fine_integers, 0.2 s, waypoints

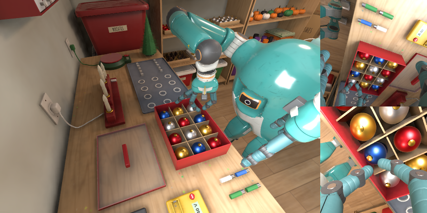R 373 -5 110, -9 -1 -100, 88 -47 -8, 51, tips 0 -9 146, 12 14 146, -12 103 128. L 370 252 221, 9 -24 -97, 95 33 1, 126, tips 0 75 145, 12 -74 147, -12 -74 147. Base. Camera 655 364 534, -20 -70 -69, -95 30 -4
37307,-494,11016,-26552,-15971,1331,5085,0,-912,14577,1151,1433,14642,-1151,10332,12816,37005,25156,22076,16925,23736,-2169,12610,0,7514,14544,1152,-7406,14654,-1151,-7406,14654,0,0,0

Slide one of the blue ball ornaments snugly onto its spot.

37245,-515,10993,-25839,-16964,1457,5113,0,-983,14557,1152,1469,14674,-1151,10369,12752,37020,25151,22113,17010,23666,-2170,12610,0,7514,14544,1152,-7406,14654,-1151,-7406,14654,-2,-25,-1
